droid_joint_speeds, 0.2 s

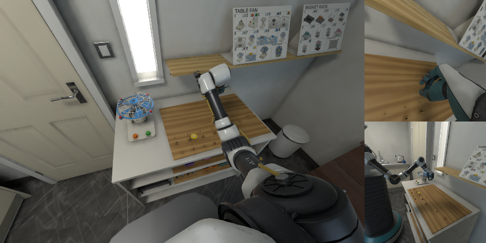R joints 34 27 92 2 -96 37, 538 -464 240, 0 0 -100, 71 -71 0, 3, tips 15 36 126, 25 61 128, 6 48 121, -10 40 66, -21 39 60. Torso joints 385. Base. Head -26 47. Camera 72 -40 705, 60 -30 -74, -44 -90 1

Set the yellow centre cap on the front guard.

[0.00, 0.00, 0.00, 0.00, 0.00, 0.00, 0.48, 0.009, -0.119, -0.008, -0.030, 0.122, -0.018, 0.005, -0.008, -0.160, 0.000, 0.000, 0.000, 0.000, 0.000, 0.000, 0.000, 0.000, 0.000, 0.00, 0.00, 0.00]
